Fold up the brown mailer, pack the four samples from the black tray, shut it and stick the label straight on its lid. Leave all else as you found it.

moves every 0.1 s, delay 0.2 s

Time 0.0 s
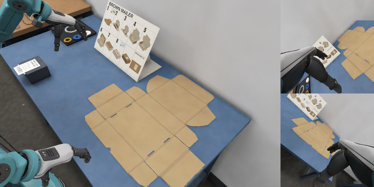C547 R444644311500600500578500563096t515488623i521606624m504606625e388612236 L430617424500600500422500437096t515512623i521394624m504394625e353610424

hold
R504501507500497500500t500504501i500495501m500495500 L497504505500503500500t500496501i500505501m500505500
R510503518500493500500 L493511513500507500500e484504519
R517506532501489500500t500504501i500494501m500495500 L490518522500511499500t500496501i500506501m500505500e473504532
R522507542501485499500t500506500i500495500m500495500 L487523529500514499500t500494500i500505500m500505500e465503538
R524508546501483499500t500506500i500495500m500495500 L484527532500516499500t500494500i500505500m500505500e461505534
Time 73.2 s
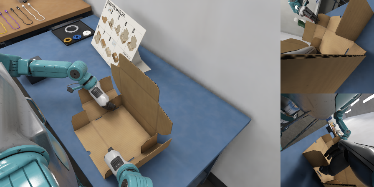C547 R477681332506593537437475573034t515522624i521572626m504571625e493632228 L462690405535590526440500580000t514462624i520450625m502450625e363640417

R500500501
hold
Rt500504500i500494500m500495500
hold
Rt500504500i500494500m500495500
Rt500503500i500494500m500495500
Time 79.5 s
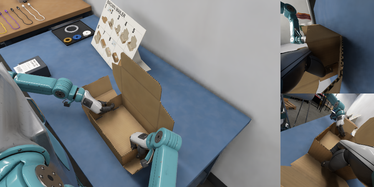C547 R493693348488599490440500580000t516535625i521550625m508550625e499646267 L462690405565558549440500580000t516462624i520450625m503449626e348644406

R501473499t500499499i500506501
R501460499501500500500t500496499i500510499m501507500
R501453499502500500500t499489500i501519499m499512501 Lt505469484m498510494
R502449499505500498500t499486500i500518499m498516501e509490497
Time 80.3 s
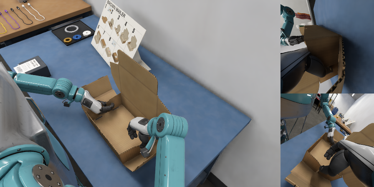C547 R495662347492600502440493580034t515521624i521571625m506570625e506639262 L462690406565557549440500580000t516462624i520450625m503450625e348644406

R533487466513500507500 Lm498510494
R538498461513500510500
R537504460514501511500e485497466
R534514462515501511500e482504477
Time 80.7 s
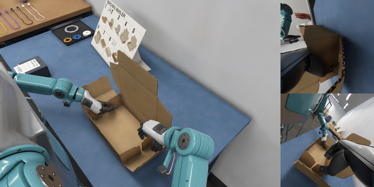C547 R507654335484596522442473576035t515522624i521572625m504572625e505634245 L462690406566557549440500580000t517462624i520450625m507450625e348644406

R529525465514500511500
R519535477512500510500
R508541490510500508500
R501537498506500505500
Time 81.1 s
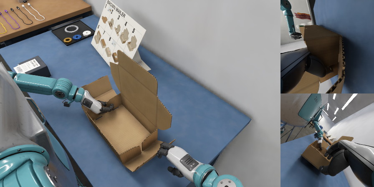C547 R518664321468585543449447567035t515522624i521572625m504572625e498637239 L462690405565557549440500580000t517462624i520450625m507450625e348644406

R499528501504500503500
R499516501
hold
hold
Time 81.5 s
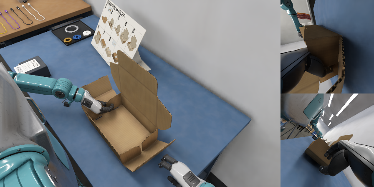C547 R518674321464580548451441564035t515522624i521572625m504572625e494642244 L462690406565557550440500580000t517462624i520450625m507450625e348644406

hold
R499507503500500500500t500494500i500507500m500507500
R497515506501500501500t500491500i500509500m500509500
R494522510502500501500
R492524512502500501500
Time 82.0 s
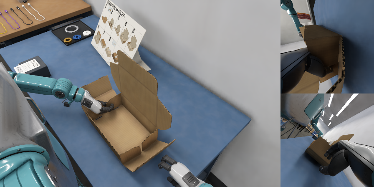C547 R518676322465581547451441564041t515519624i521575625m504575625e494643245 L462690406565557550440500580000t517462624i520450625m507450625e348644406

R488513517
R485499521 Lt505469485i499517492m498511494
R484491521499500499500
R485489519498500499500
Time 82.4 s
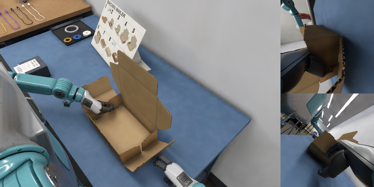C547 R514682328463579549452438563052t515513624i521580625m504580625e492647249 L462690406565557550440500580000t517462624i520450625m506450625e348644406

R488490516498500499500
R491492512
R495496507
Rm500501500
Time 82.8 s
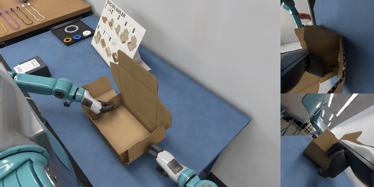C547 R508678335464581547451441564052t515513624i521580625m504580625e491648250 L462690406565557549440500580000t516462624i521450625m502451625e348644406

R500500500m499501501
hold
Lt504469485
R498497503499500499500
R495492508498500499500m501500499
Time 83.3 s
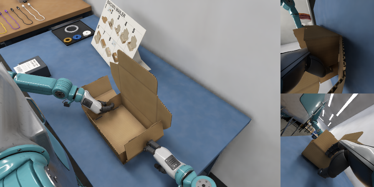C547 R507678336464580547451441564053t515513624i521580625m504581626e490648250 L462690406566557549440500580000t516462624i521450625m502451625e348644406

R490489515497500498500
R485489521496500497500
R481494525494500495500
R481502525490500493500
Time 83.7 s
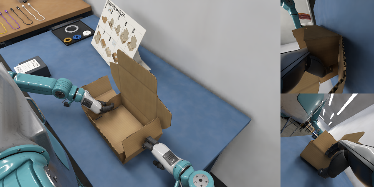C547 R504675341466583545450444566052t515513624i521580625m504581625e491648251 L462690406566557549440500580000t516462624i521450625m502451625e348644406

R484508521487500491500i500502500
R488510516486500489500m500501501
R491511512486500489500i500506501 Lt503469485i498519490
R494515508486500489500i500508501
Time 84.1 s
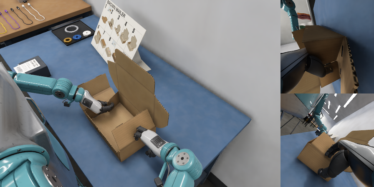C547 R498676349476592531444461573050t515513624i521576625m505579624e494647257 L462690406566557550440500580000t517462624i521449626m502452625e347644406

R496521505485500489500i500509502m499504502
R500524499485500489500i500502500
R503521495487500490500 Lt502470485
R505518493490500493500i500497500m500496500
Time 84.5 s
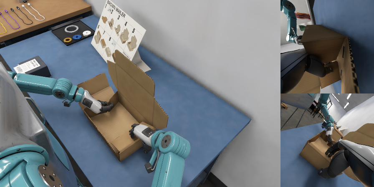C547 R496682352493599511440487579057t515513624i521586626m504585626e497646262 L462690406566557550440500580000t517461624i521448625m502452625e347644406

R504513495493500495500i500496500m500495500
Lt502471486m503511493
Ri499495500m500494499
Ri499495500
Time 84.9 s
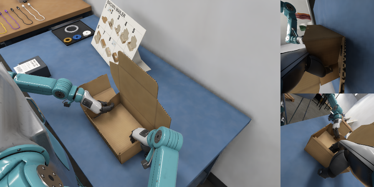C547 R497686350500600501439499579056t515512624i521584626m504584626e498646264 L462690406566557550440500580000t516461624i521449625m502450625e348644406

Ri499495500m500494499 Lt501471486i498519491m498510494
Ri500495499
R502502498m501495499
Ri500496500 Lm502512493
